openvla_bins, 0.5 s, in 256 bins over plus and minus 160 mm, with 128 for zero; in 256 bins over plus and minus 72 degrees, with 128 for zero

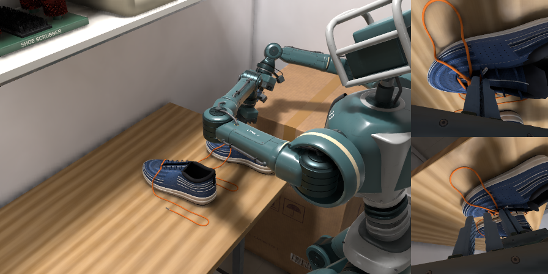R 167 -123 1499, -39 91 10, 61 34 -71, 14. L 117 -9 1432, -17 85 49, 41 51 -75, 3. Base. Camera 919, -3 -82 -57

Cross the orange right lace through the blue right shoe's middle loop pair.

128 128 128 128 128 128 33 128 128 128 128 128 128 41 128 128 128
